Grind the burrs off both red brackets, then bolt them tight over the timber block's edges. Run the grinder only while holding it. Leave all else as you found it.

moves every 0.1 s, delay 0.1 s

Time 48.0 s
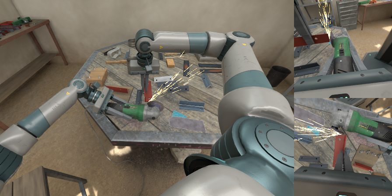C544 R494613382499599512400499495003e580550370 L480626352585551490489500401060e395592277 E461544

R496498496
R496499496
R496499496
R496498496
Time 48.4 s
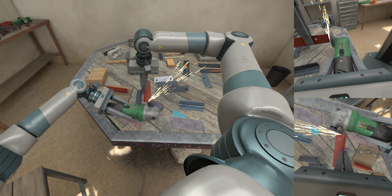C544 R493613381499599511400499495003e579550370 L480626352585551490489500401060e395592277 E461544

R496498496
hold
R497498496
hold
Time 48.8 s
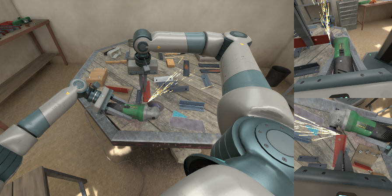C544 R492613381499599511400499495003e578550370 L480626352585551490489500401060e395592277 E461544

hold
hold
R499498496
hold
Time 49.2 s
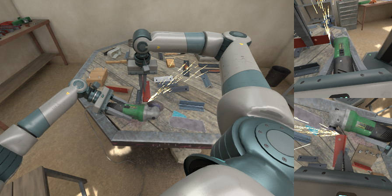C544 R492613381499599511400499495003e578550370 L480626352585551490489500401060e395592277 E461544

R498498497
R498498499
R498498503
R499497512
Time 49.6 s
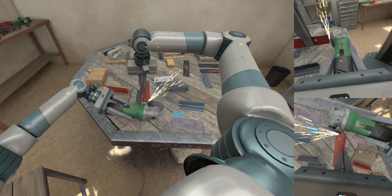C544 R492613382499599511400499495003e577550371 L480626352585551491490500401060e394592277 E461544

R499495521e497496501
R499494527
R499493527
R499494519
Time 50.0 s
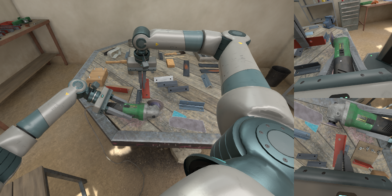C544 R491613390498599510400499495003e577549371 L480626353586551492491500400060e394592277 E461544

R500495510
hold
hold
hold
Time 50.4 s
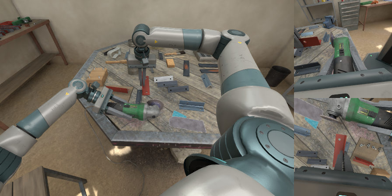C544 R491612393498599511400499495003e576549371 L480626353586551492491500400060e394592277 E461544

hold
hold
hold
hold
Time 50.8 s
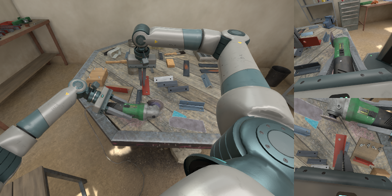C544 R491612393498599511400499495003e576549371 L480626353586551492491500400060e394592277 E461544

hold
hold
hold
hold
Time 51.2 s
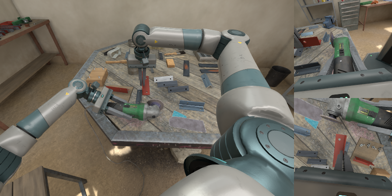C544 R491612393498599511400499495003e576549371 L480626353586551492491500400060e394592277 E461544

hold
hold
hold
hold
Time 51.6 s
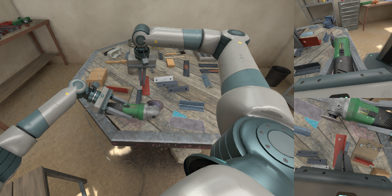C544 R491612393498599511400499495003e576549371 L480626353586551492491500400060e394592277 E461544

hold
hold
hold
hold
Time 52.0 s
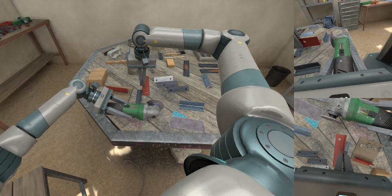C544 R491612393498599511400499495003e576549371 L480626353586551492491500400060e394592277 E461544

hold
hold
hold
hold
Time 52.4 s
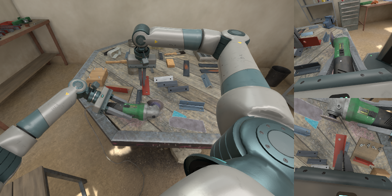C544 R491612393498599511400499495003e576549371 L480626353586551492491500400060e394592277 E461544

hold
hold
hold
hold
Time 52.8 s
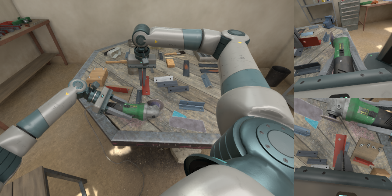C544 R491612393498599511400499495003e576549371 L480626353586551492491500400060e394592277 E461544

hold
hold
hold
hold
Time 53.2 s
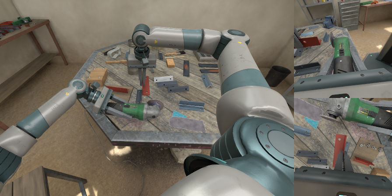C544 R491612393498599511400499495003e576549371 L480626353586551492491500400060e394592277 E461544

hold
hold
R492500501500509500500
R483504504499519501500
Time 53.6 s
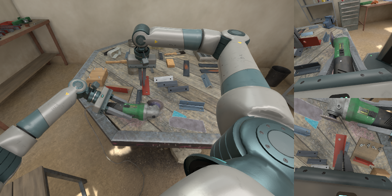C544 R491612393499599511400499497003e576549371 L480626353586551492491500400060e394592277 E461544

R468510509498535503500
R456514512497549504500
R447517515497559505500
R443519517496564505500e437511511
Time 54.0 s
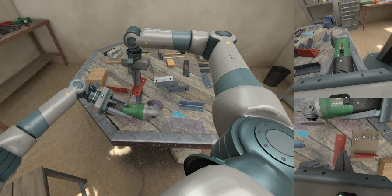C544 R479617397500600507410497543003e562552375 L480626353586551492491500400060e394592277 E461544

R441519518497567504500e436511507
R441520518497568504500e431512505
R442520517497566503500e433513501
R446523516497561502500
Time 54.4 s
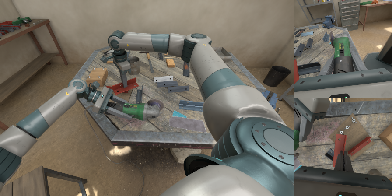C544 R460624403500600502464498593003e542555376 L480625353586551492491500400060e394592277 E461544

R457527512498549501500
R469533508499535501500
R483537504500520500500
R493538502501510500500
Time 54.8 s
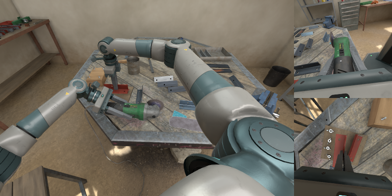C544 R448635407500600500510500600003e527561375 L480625353586551492491500400060e394592277 E461544

R498532500
R500524499
R500514498
R500507498
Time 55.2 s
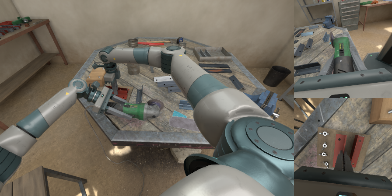C544 R447645407500600500513500599003e526566374 L480625353586551492491500400060e394592277 E461544

R500502498
R500502498500500500519
hold
hold
